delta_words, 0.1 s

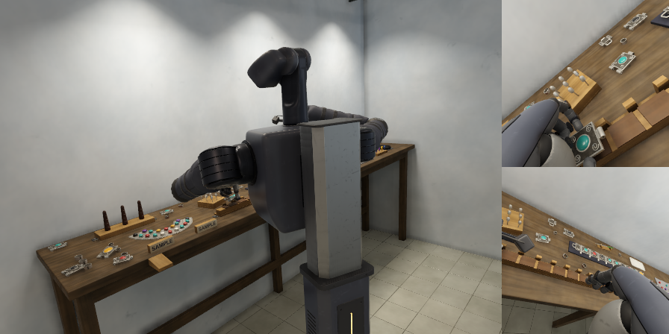R 138 280 1439, 0 100 0, -37 0 93, 96, tips 15 -12 123, 21 106 124, 4 106 125, -13 107 122, -28 104 102. L -130 470 1439, 0 100 0, 69 0 -72, 23, tips 17 -21 106, 17 -73 107, 6 -45 63, -10 -42 56, -22 -41 51. Base. Camera 521, -2 22 98, 100 9 0

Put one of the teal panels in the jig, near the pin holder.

R near 1 L down 4 tipaway 0 close 15t500495499i501506498m500500500r500501501l500500500
